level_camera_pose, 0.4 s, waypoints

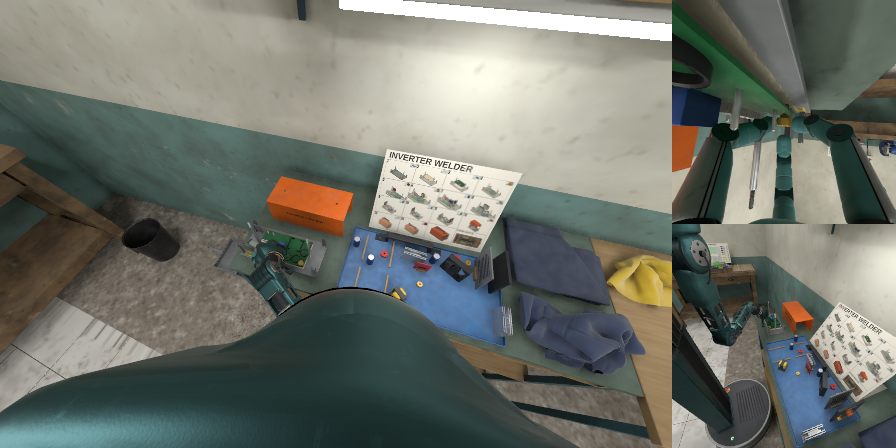R -284 717 354, -67 56 48, -72 -34 -60, 17, tips 0 -19 153, 16 9 152, -11 7 151. Base. Camera 764, 0 84 54, 100 0 0
R429679338433556548428466440017t500500500i500500500m500500500 B500500500

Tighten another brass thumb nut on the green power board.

R429679339449556566414466462000t500507497i491495495m507496496
